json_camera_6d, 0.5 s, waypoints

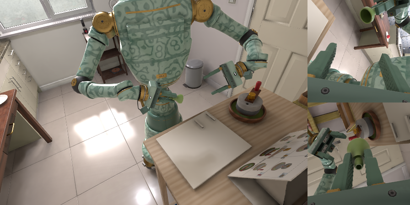R 83 -20 719, 95 13 29, -28 75 60, 19. L 254 -80 740, -86 45 23, -48 -87 -12, 69. Base. Camera 738, -11 -75 -66
{"right": {"position": [0.083, -0.020, 0.719], "rotation": [0.143, 0.649, -0.747, -0.281, 0.750, 0.598], "gripper": 0.019}, "left": {"position": [0.254, -0.080, 0.740], "rotation": [-0.150, 0.212, -0.966, -0.480, -0.870, -0.116], "gripper": 0.069}, "base": [0.000, 0.000, 0.000]}

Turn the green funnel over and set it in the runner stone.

{"right": {"position": [0.088, -0.045, 0.710], "rotation": [0.146, 0.649, -0.746, 0.086, 0.743, 0.664], "gripper": 0.016}, "left": {"position": [0.176, -0.061, 0.709], "rotation": [0.051, 0.143, -0.988, -0.184, -0.971, -0.150], "gripper": 0.069}, "base": [0.000, 0.000, 0.000]}
